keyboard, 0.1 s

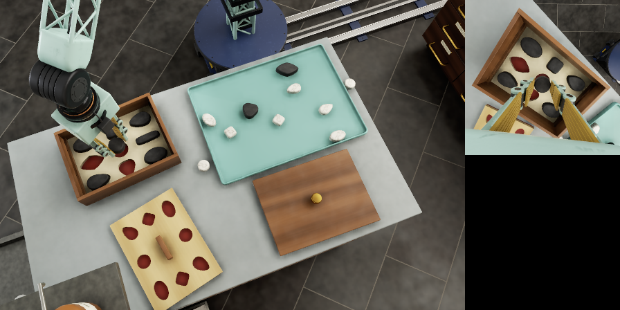R -354 1007 391, 1 100 1, 56 -1 83, 46. Camera 1083, -2 94 33, 100 2 0

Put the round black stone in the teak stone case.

> d1 f5 x5
